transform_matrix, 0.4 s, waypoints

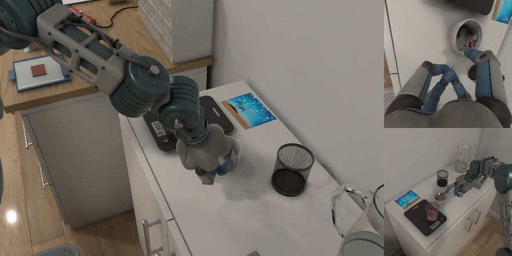R 617 -146 74, 37 10 -92, 76 -61 23, 0, tips 0 -9 156, 62 0 162, 0 10 157, 8 0 142. Camera 344 -627 709, 30 67 -68, 92 -40 1
matrix: 0.539 0.758 0.366 0.617 0.786 -0.609 0.103 -0.146 0.301 0.232 -0.925 0.074; gripper: 0.000; thumb: 0.000 -0.009 0.156; index: 0.062 0.000 0.162; middle: 0.000 0.010 0.157; ring: 0.008 0.000 0.142

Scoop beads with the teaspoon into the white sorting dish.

matrix: 0.569 0.804 0.174 0.624 0.822 -0.557 -0.114 -0.137 0.005 0.208 -0.978 0.083; thumb: 0.000 -0.003 0.153; middle: 0.000 0.006 0.155; ring: 0.003 0.000 0.146
